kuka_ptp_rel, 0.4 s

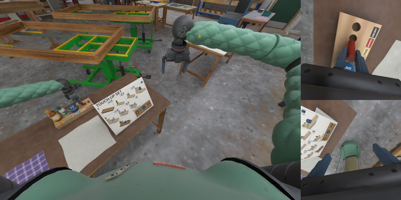R joints 88 49 -80 125 -87 98 -105, 619 -162 1290, 0 0 -100, 0 -100 0, 110. L joints 73 71 -100 92 83 -63 -23, 701 600 936, 0 -1 -100, -72 -70 0, 22. Torso joints 890. Base. Head -3 52. Camera 136 -5 1642, 62 -3 -79, -5 -100 0

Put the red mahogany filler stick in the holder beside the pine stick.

R: PTP_REL {A1 -0.03, A2 -0.05, A3 -0.03, A4 -0.25, A5 0.00, A6 0.00, A7 -0.20}
L: PTP_REL {A1 -0.33, A2 -0.37, A3 0.00, A4 -0.46, A5 0.00, A6 0.23, A7 -0.07}
L: GRIP(16.2)
